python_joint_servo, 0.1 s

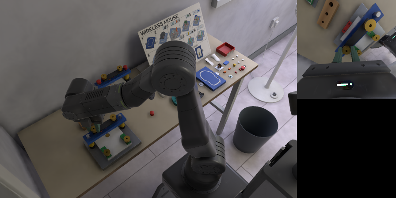R joints -44 26 89 0 65 89, 430 267 130, 0 0 -100, -70 -71 0, 26. Torso joints 365. Base. Camera -125 396 945, 51 -38 -77, -62 -79 -2
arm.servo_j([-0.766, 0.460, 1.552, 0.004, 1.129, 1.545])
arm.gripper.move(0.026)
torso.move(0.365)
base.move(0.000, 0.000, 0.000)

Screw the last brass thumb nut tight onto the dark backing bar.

arm.servo_j([-0.766, 0.460, 1.552, 0.003, 1.129, 2.034])
arm.gripper.move(0.000)
